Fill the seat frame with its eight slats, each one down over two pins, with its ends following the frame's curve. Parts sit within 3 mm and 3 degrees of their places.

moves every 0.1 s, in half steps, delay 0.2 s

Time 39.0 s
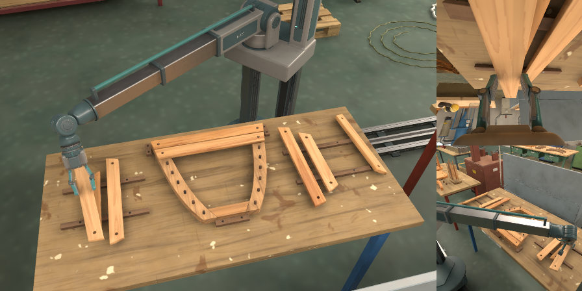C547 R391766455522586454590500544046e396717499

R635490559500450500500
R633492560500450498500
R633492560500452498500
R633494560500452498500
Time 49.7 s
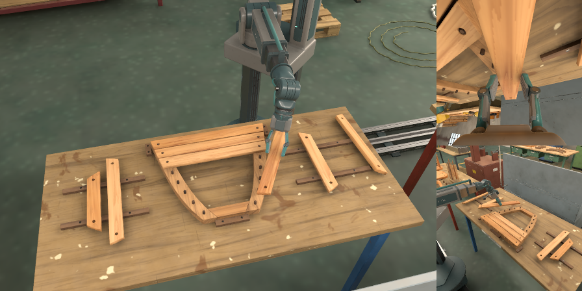C547 R549764492483588456593499463046e557715542

R404496497500552502500
R404498497500552500500
R404498497500552500500
R404500497500552500500
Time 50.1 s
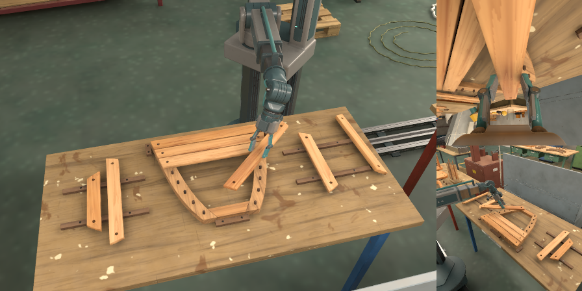C547 R531764492469588464575500434046e550714538

R404500497500552500500
R404502497500552502500
R404504497500552502500
R405506499502552500500
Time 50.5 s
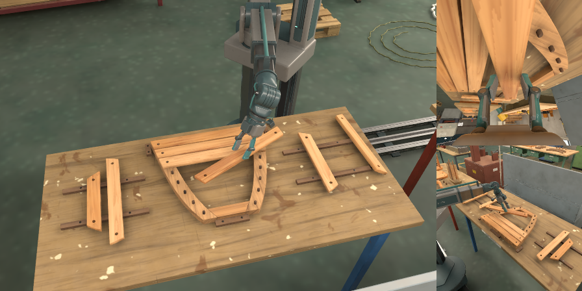C547 R517764491461588473556499417046e541714531

R411514498500548500500
R419526499500542500500
R439536500500532500500
R462538499
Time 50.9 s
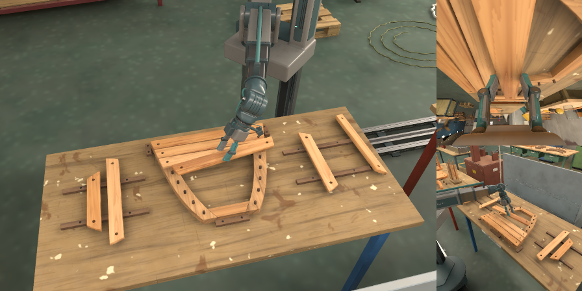C547 R501767491455588486528500404046e531716524

R482530500
R494518499
R498508500500502500500
R500502500
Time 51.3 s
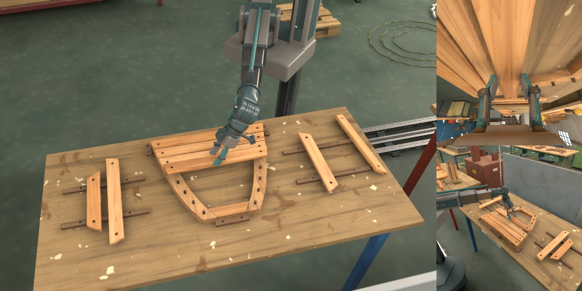C547 R498772490454588489523500403046e527721521

hold
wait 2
R502502500
R502508500500500502500
R502512500
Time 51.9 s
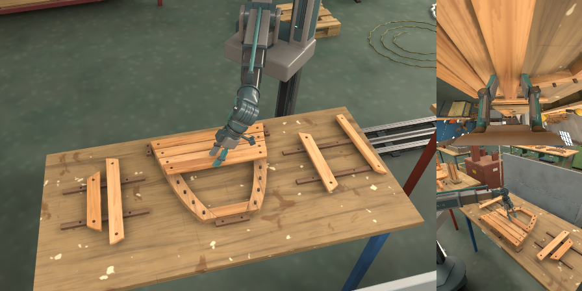C547 R498772490454588490522500402046e527721521

R502514500
R502514500
R502514502
hold
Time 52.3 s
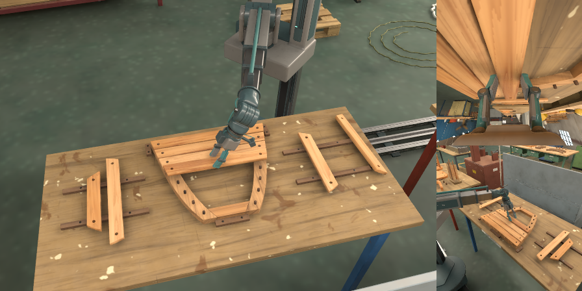C547 R498774490453588489522500403046e528723521

hold
R500500500
hold
hold
R500500500500500498515
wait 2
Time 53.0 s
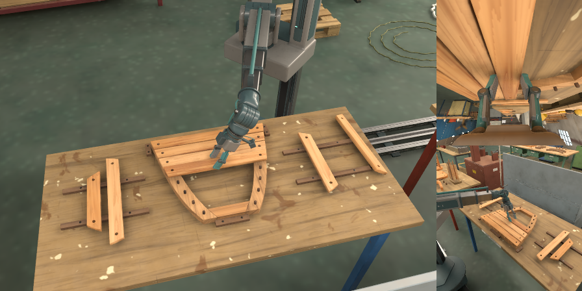C547 R498775490453588489522500403046e528724521

hold
hold
hold
R496492499
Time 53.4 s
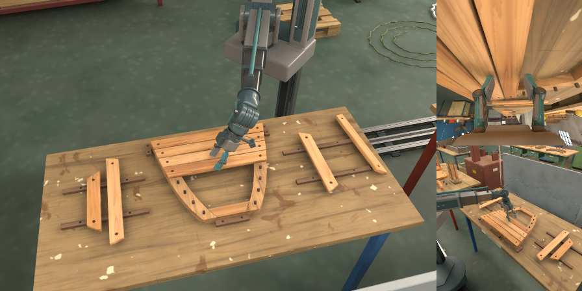C547 R498775491454588489522500403061e528724521

R490476497500498500500
R471464490500490502500
R444462482500474502500
R421468475498462502500
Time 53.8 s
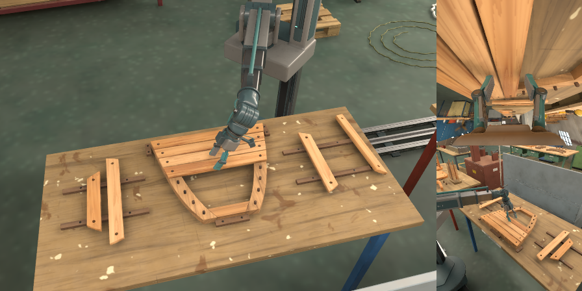C547 R497773490454588489523500403061e527722521

R407478471498454500500
R403486471498450500500
R401492471498450502500
R399494470498450502500
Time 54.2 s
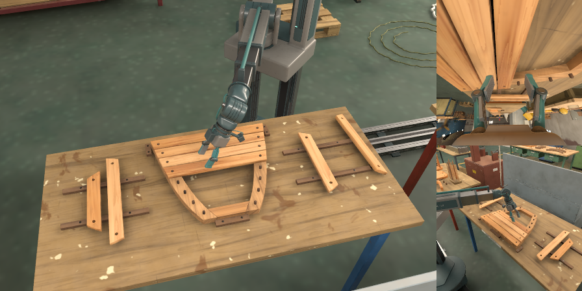C547 R483768486458588478546499411061e513718523

R399496470498450502500
R399498470498448502500
R399498470498448502500
R401500471498450502500
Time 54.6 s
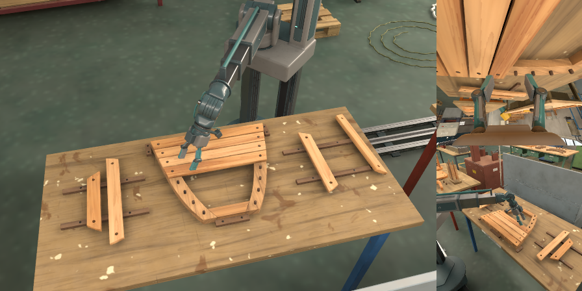C547 R466768480466587466569499428061e495718523

R401500471500450502500
R401500471500450502500
R401500471498448502500
R401502471498448502500
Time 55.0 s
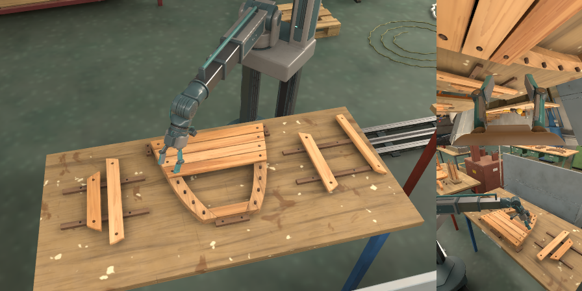C547 R452767476475587458585499447061e475718522

R401502471498448502500
R401504469498450502500
R401504469498450502500
R402506467498450502500
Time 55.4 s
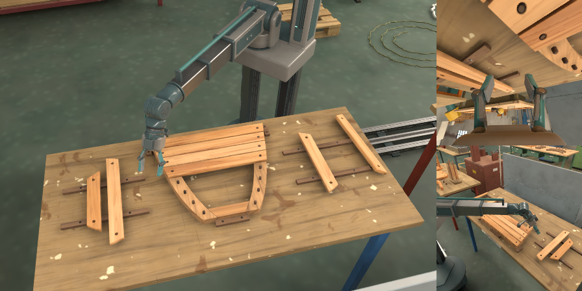C547 R436768471488587451597499474061e454719519

R404508465500450502500
R406510465500450502500
R412512466500454500500
R426512468498464500500
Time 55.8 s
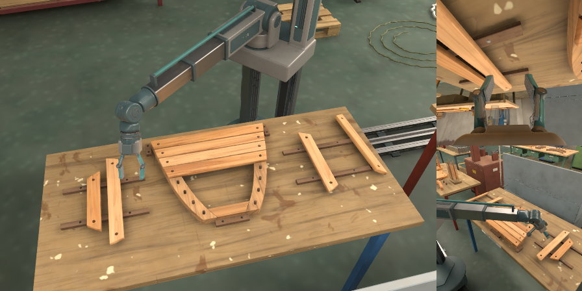C547 R418769465503586449600500506061e432720513

R441510474498478500500
R462508481
hold
hold
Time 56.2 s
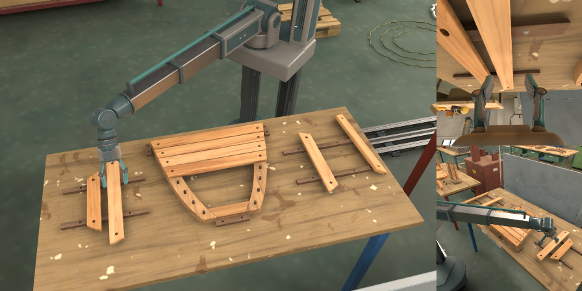C547 R407771460511586450598500522061e417722507

hold
hold
R501510494
R502522486
R505538478
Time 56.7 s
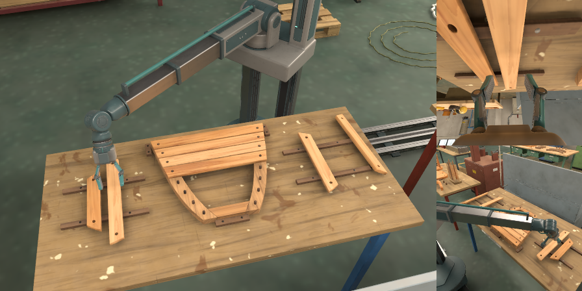C547 R406771459511586450598500522061e416722507

R506546473
R505542475
R505532480
hold
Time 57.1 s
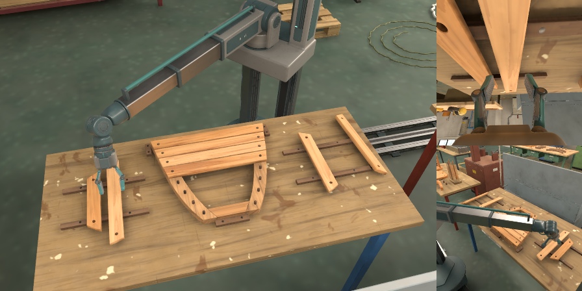C547 R407777456511586450598500522061e417728503

R503508496
hold
hold
hold
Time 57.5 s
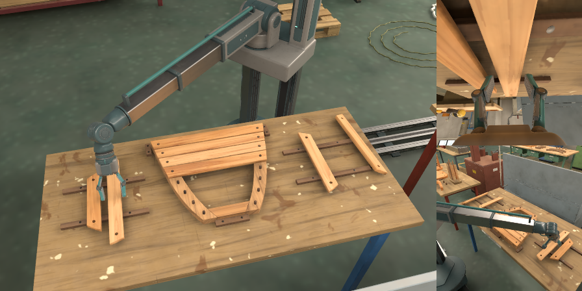C547 R408780454511586450598500522061e417730502

R500500500500500500460
R500500500500500500460
R500500500500500500460
hold
R500500500500500500460
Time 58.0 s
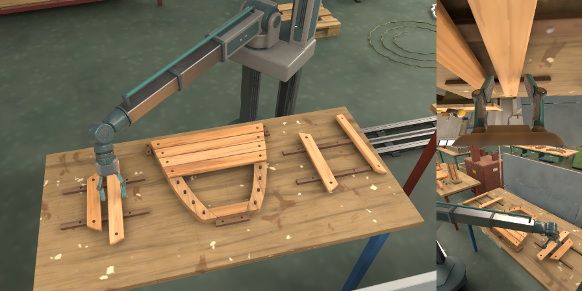C547 R408780454511586450598500522046e417730502

R500500500500500500490
R500500500500500500490
R500500500500500500490
R500498500
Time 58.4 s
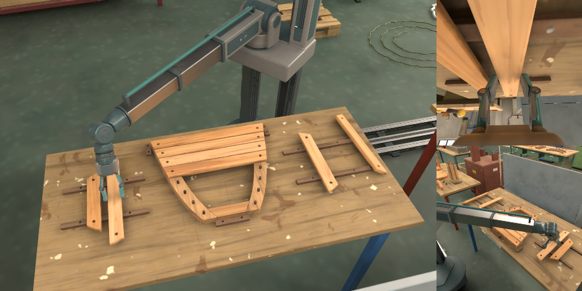C547 R408780454511586450598500522046e417730502

R502484500
R506464501
R524440505500512500500
R543426512500524500500
R566432517500536500500
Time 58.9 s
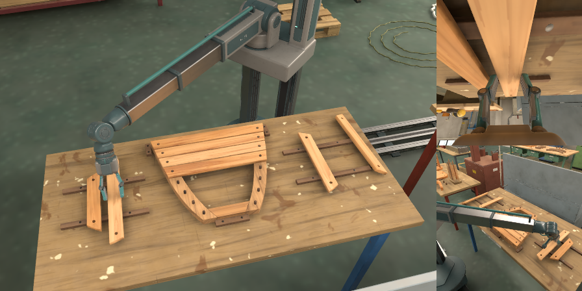C547 R409776454511586450598500521046e419726502

R582448521500542500500
R592464522500546500500
R598476523500548500500
R598484523500548500500
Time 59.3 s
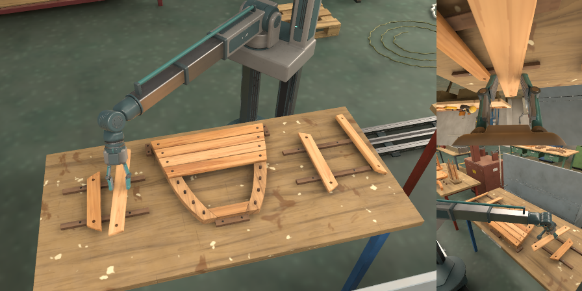C547 R421766457499586449600500499046e436718507

R597488525500548500500
R598492523500546500500
R599494526500546500500
R599494526500548500500
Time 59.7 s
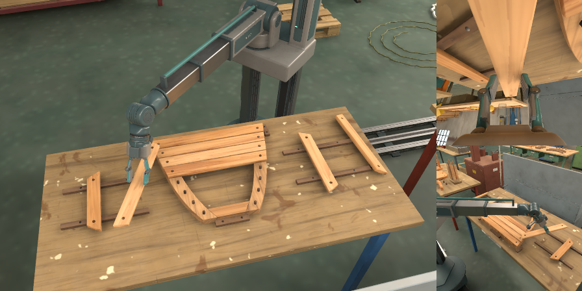C547 R435764461487586451597500475046e458716511

R599496526500548500500
R599496526500548500500
R599498526500548500500
R599498526498548500500
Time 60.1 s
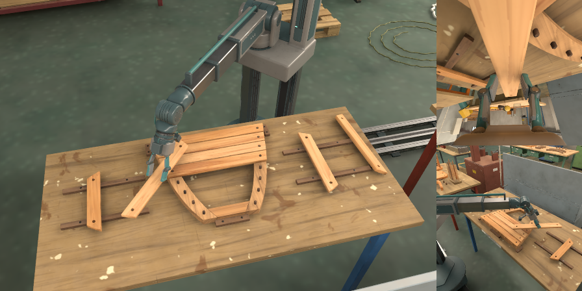C547 R453764466472586457585500447046e479715513

R599498526498548500500
R599500526500548500500
R599500526500548500500
R599502526500548500500
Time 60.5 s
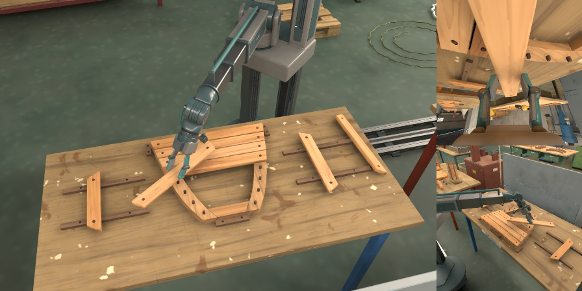C547 R469764470462586465567500426046e499715513

R601502528500548500500
R601506528500548500500
R599510528500548500500
R590522524500542500500
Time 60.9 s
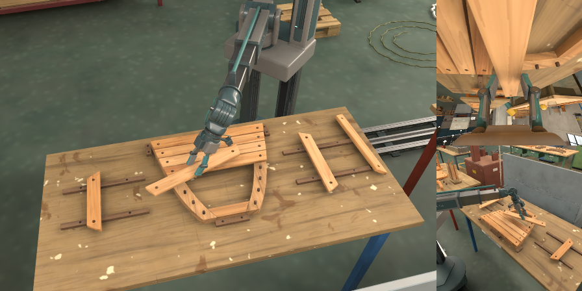C547 R486764474454586477544500410046e517716512

R576534518500534498500
R551538513500522498500
R529536508
R512524504
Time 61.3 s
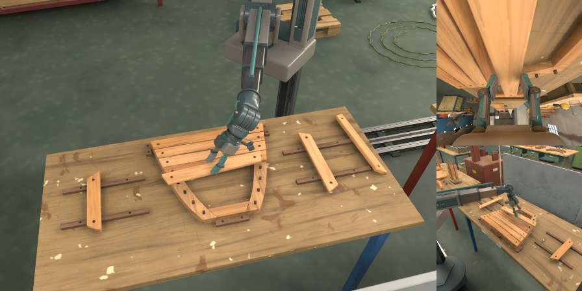C547 R498768478450586487526500403046e530720510

R504512501500502500500
hold
hold
hold
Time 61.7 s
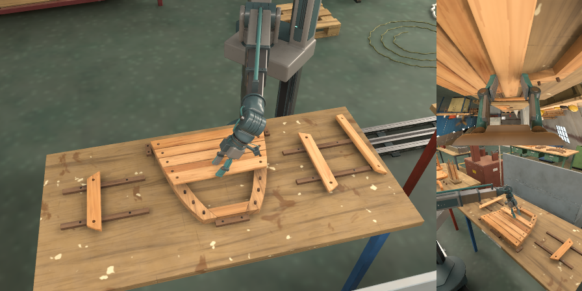C547 R500772478450586488523500403046e532722510

hold
R502504500
R502508500
R502512500498502500500
R502514500
R502514500
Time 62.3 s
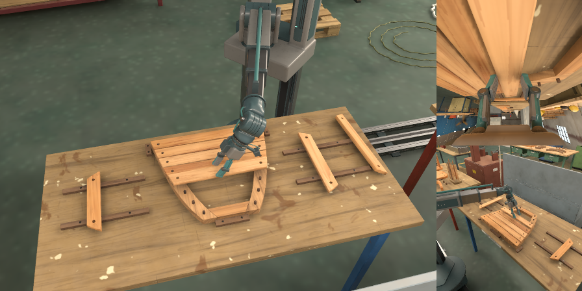C547 R501773478450586489522500402046e532723510

R500514500
R500510500
hold
hold
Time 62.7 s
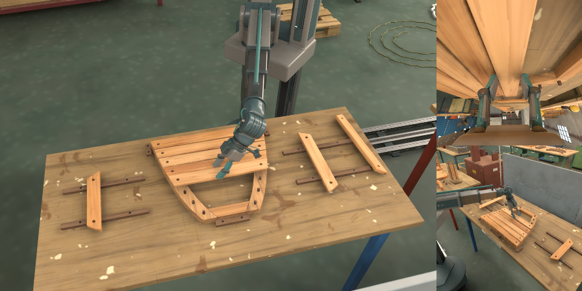C547 R501775478450586488522499402046e532725510

R500502500500500500510
R500502500500500500508
hold
hold
hold
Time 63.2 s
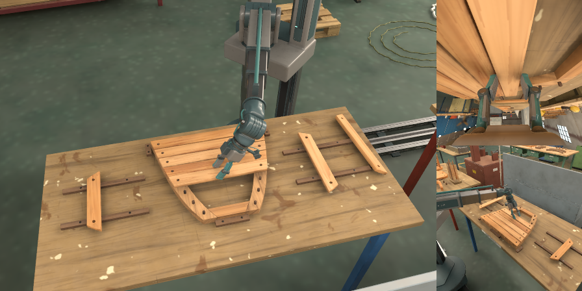C547 R501775478450586489522500402050e532726510

hold
R504494503
R512480504
R535468513502494502500
R569462523503482504500
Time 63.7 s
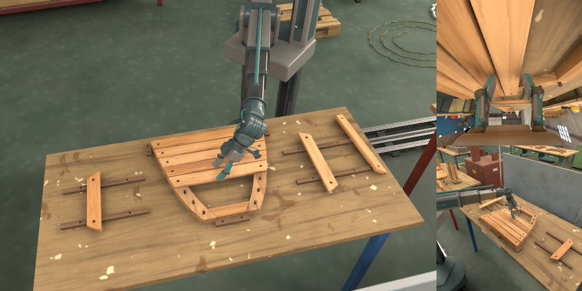C547 R501775479450586489522500402054e532725510

R600466536505470507500
R621474545507462509500
R629484548509458511500
R633490548509456511500
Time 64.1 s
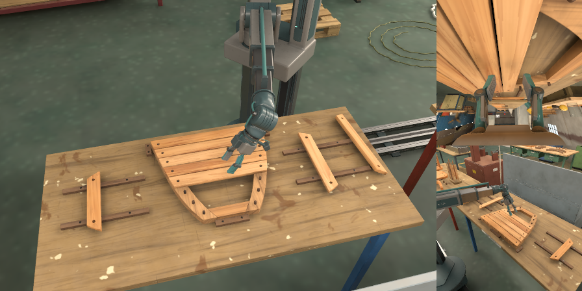C547 R518769484449584483537504407054e545721518

R635494548509456511500
R635496548509456509500
R634498550509456511500
R634500550509454509500
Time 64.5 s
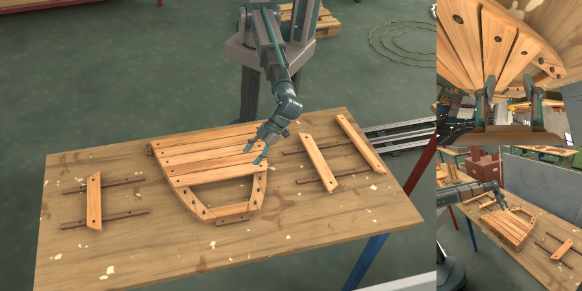C547 R537768491448582475556510418054e563721531

R634500550509454509500
R635500548509456509500
R635500548509456511500
R635500548509456511500
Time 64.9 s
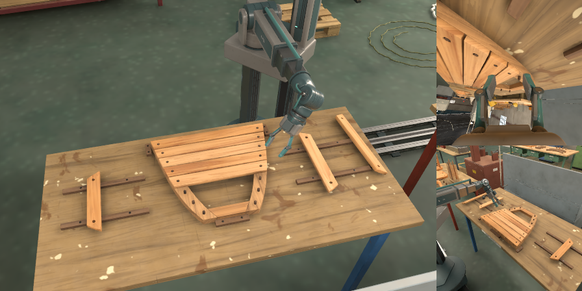C547 R562767501451580465576519438054e580721543

R635502548509454509500
R635502548509454509500
R635504548509456509500
R637504549509456509500
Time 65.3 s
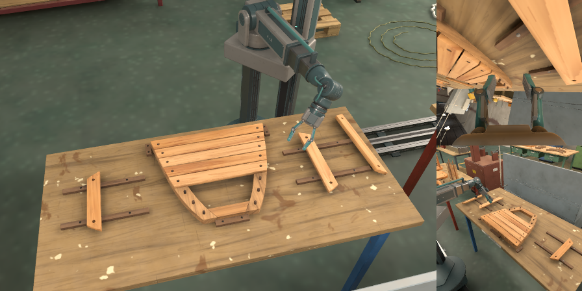C547 R581767508456579458587526457054e596722555

R637506549509456509500
R637506547509454509500
R637508547509454509500
R637510547509454509500
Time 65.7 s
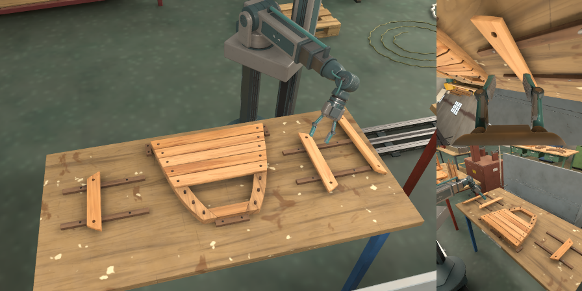C547 R604768516463579451593533482054e611722565

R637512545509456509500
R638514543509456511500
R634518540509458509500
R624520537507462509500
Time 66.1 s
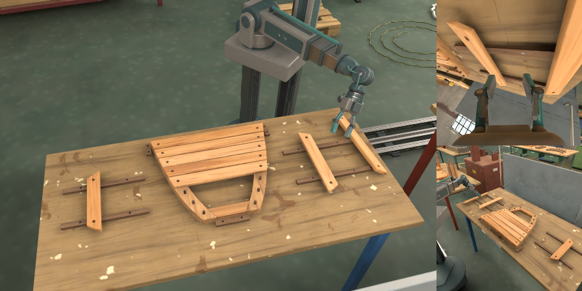C547 R626770524471579446592539507054e626724573

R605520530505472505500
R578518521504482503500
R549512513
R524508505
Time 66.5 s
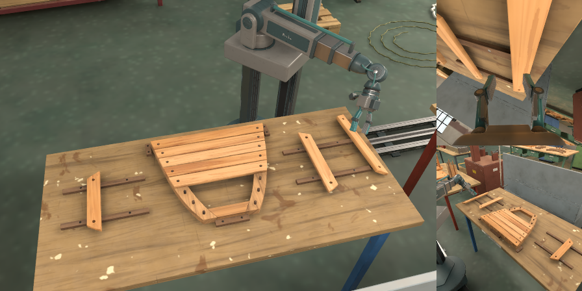C547 R645773529477580444587542524054e639726577

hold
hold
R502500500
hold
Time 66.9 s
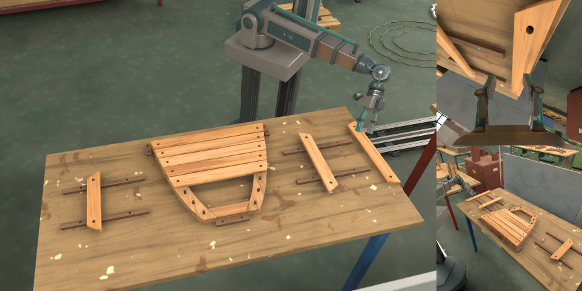C547 R648774530478580444587542526054e641727578

R500500498500500500507
R503500490501500494500
R507500479504502486500
R513502463507502475500
R519504448509502463500
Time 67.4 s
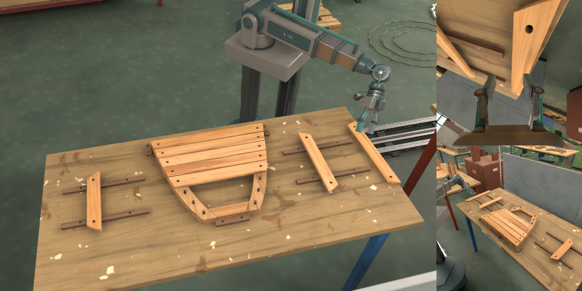C547 R648774528481582445589538526061e641726576

R522508438510504455500
R525514437511504451500
R520528444510504457500
R516542456509502465500
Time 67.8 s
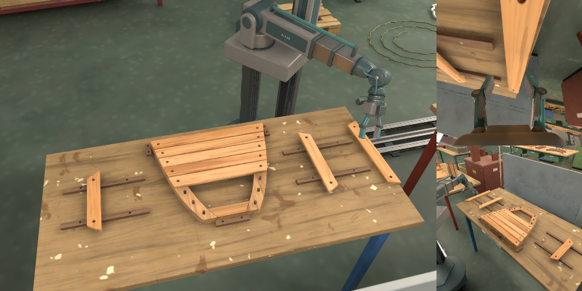C547 R652776518501587451596513526061e635725566

R510546467505502476500
R507542477504500488500
R504528484
hold
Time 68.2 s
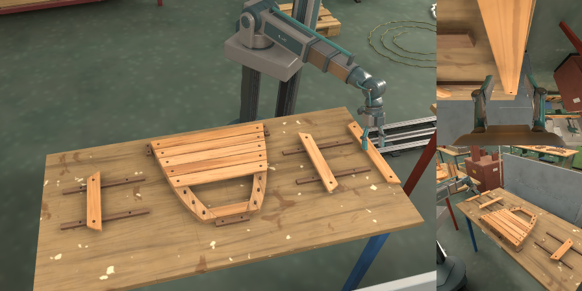C547 R654782513511588453597501525061e631730559

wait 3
R500500500500500500460
R500500500500500500460
R500500500500500500460
hold
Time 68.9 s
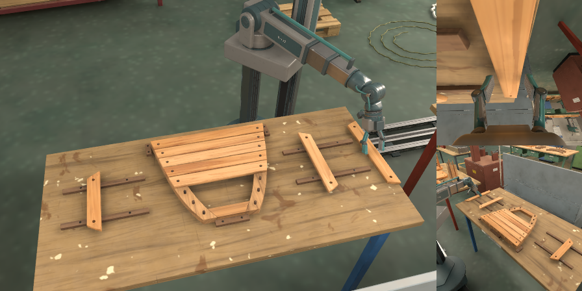C547 R654784512512588454597500525061e631731558

R500500500500500500460
R500500500500500500460
R500500500500500500490
R500500500500500500490
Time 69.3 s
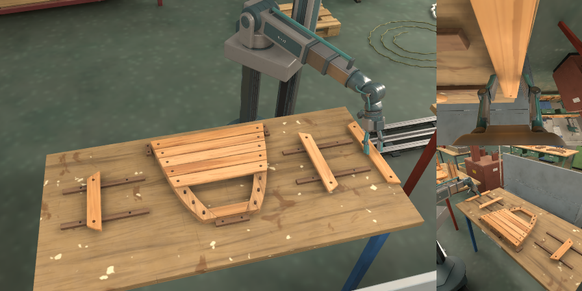C547 R654784512512588454597500525046e631731558

R500492500500500500490
R498474500
R486450496500498500500
R463424489500494500500
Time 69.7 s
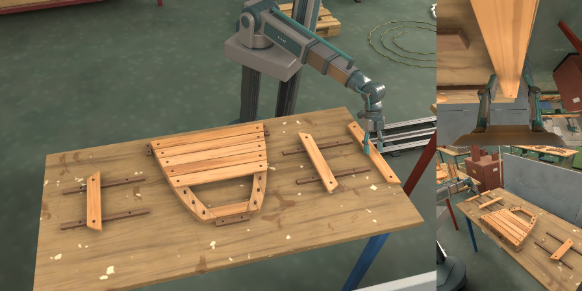C547 R654783512512588454597500525045e631730558

R434414481500486500500
R405424471500474500500
R386444464498466500500
R374462461498460500500
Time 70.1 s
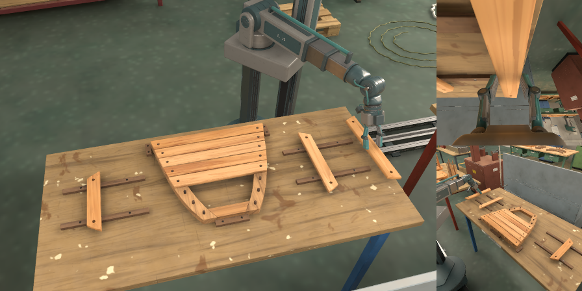C547 R645770509515588455595500532045e622720555

R368476460498458500500
R366482460500458500500
R364488459500458500500
R364490459500458500500
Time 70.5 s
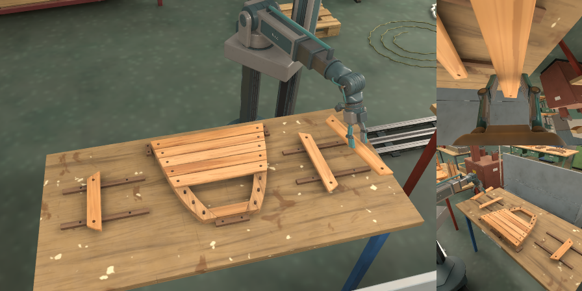C547 R624765503526588459585500553045e599716548

R364494459498458502500
R364494459498458502500
R364496459500458502500
R364496459500458500500
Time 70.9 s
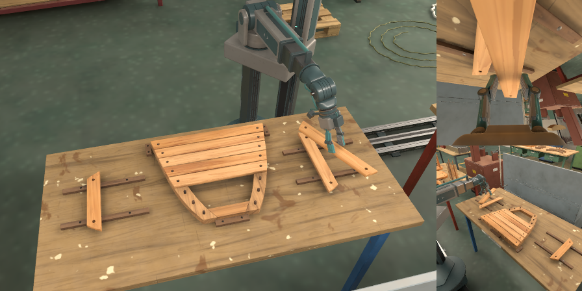C547 R602764496535588467570500572045e576715539

R364498459500458500500
R364498459500458500500
R362498459500458502500
R362498459500458502500
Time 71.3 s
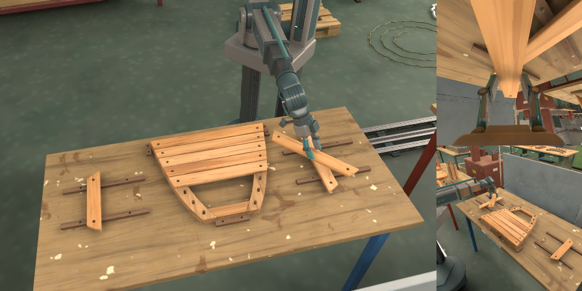C547 R583764490541588475553500585045e555715528

R362500459500458502500
R364500459500458500500
R362502459500458500500
R362502459500458500500
